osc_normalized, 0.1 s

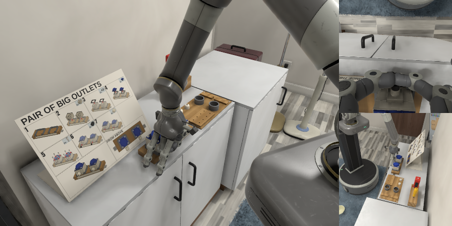R 513 180 43, -1 -1 -100, -50 86 0, 0, tips 0 -11 156, 30 105 172, 0 5 159, -30 104 172. Base. Camera -88 411 674, 76 -29 -58, -36 -93 -1

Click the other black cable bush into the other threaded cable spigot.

[0.012, 0.010, 0.002, 0.000, 0.000, 0.000, 1.00, 0.000, 0.000, 0.000, 0.000, 0.000, 0.000, 0.000, 0.000, 0.000, 0.000, 0.000, 0.000, 0.000, 0.000, 0.000]
